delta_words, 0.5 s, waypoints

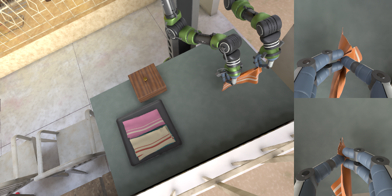R 264 901 451, 0 100 0, -35 0 94, 0, tips 0 -6 142, 12 8 144, -12 7 145. L 445 901 526, -1 100 0, 48 0 -88, 0, tips 0 6 142, 12 -7 145, -12 -7 144. Base. Camera 1081, -19 90 38, 98 20 0

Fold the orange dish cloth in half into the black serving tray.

R left 1 near 1t500514493i500490495m500488495 L left 1 tipaway 0t500488494i500511495m500510495 B511367503
